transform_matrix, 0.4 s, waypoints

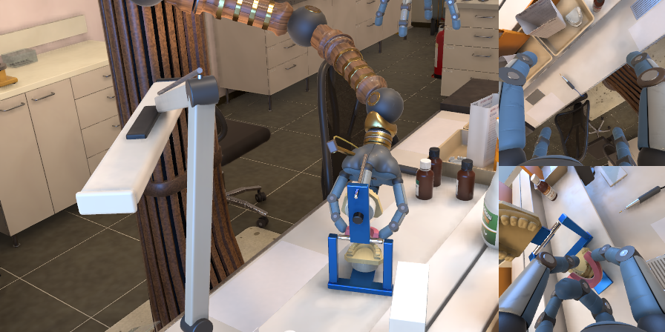R 793 -461 1237, 10 -71 -70, -13 69 -71, 0, tips 0 -19 179, 37 0 180, 0 -26 113, -47 3 179. L 685 190 1523, 0 0 -100, 0 -100 0, 195, tips 0 110 179, 110 0 179, 0 -110 179, -110 0 179. Camera 1218 -1472 1892, -51 75 -42, 84 53 -8
right matrix: -0.987 -0.130 0.098 0.793 -0.161 0.688 -0.707 -0.461 0.024 -0.714 -0.700 1.237; gripper: 0.000; thumb: 0.000 -0.019 0.179; index: 0.037 0.000 0.180; middle: 0.000 -0.026 0.113; ring: -0.047 0.003 0.179
left matrix: 1.000 0.000 -0.002 0.685 0.000 -1.000 0.001 0.190 -0.002 -0.001 -1.000 1.523; gripper: 0.195; thumb: 0.000 0.110 0.179; index: 0.110 0.000 0.179; middle: 0.000 -0.110 0.179; ring: -0.110 0.000 0.179

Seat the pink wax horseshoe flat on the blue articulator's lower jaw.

right matrix: -0.992 -0.088 0.091 0.800 -0.126 0.687 -0.716 -0.478 0.000 -0.721 -0.692 1.235; index: 0.032 0.000 0.178; middle: 0.000 -0.026 0.114; ring: -0.042 0.003 0.178
left matrix: 1.000 0.000 -0.002 0.684 0.000 -1.000 0.001 0.190 -0.002 -0.001 -1.000 1.523
